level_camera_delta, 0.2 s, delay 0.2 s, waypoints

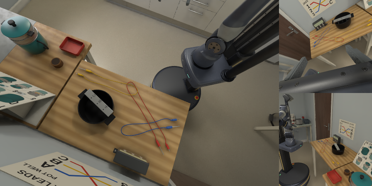R 171 375 529, -23 56 -80, -88 23 41, 110. Base. Camera 751, 7 95 29, 100 -7 0

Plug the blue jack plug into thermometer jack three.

R500500500 B518481628
